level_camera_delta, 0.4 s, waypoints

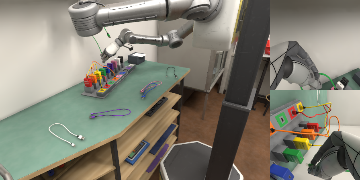R -231 391 1171, -63 68 37, -44 8 -90, 0, tips 17 41 135, 18 61 136, 7 47 80, -11 43 71. L -249 127 1164, 39 82 43, 73 0 -68, 0, tips 19 -47 124, 19 -58 125, 7 -48 67, -11 -47 60. Base. Camera 1373, -2 48 88, 100 4 0

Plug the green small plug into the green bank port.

R500500500t505538479i508464478m500500496r500500497 L500500500t505467477i507531475m500500500r500500500 B500500500
